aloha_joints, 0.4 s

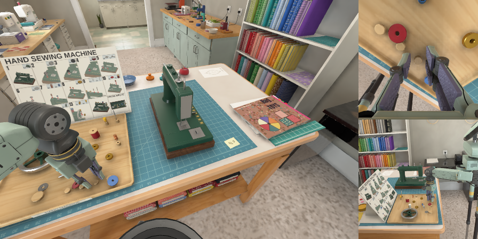R joints -101 110 77 132 68 86 -77, 518 171 34, 0 0 -100, 69 -72 0, 27. Torso joints 616. Base. Head -17 43. Camera 235 -24 481, 70 -22 -68, -30 -96 0
[-1.762, 1.912, 1.351, 2.307, 1.178, 1.498, -1.336, 0.22, 0.616, 0.000, 0.000, 0.000, -0.300, 0.752]

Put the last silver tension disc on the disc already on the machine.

[-1.778, 1.908, 1.326, 2.258, 1.162, 1.536, -1.239, 0.31, 0.616, 0.000, 0.000, 0.000, -0.300, 0.752]
